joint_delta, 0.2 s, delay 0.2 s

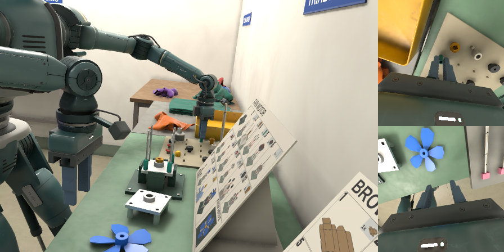R joints 91 73 -100 124 -95 82 -129, 361 -300 125, 1 1 -100, 1 -100 -1, 43. L joints 82 57 -103 68 -86 70 -151, 514 447 39, 0 -1 -100, 33 -94 1, 12. Torso joints 381. Base. Camera 613 -819 421, -12 96 -27, 98 15 11

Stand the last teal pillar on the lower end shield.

L559529514582487567553488 B500500500
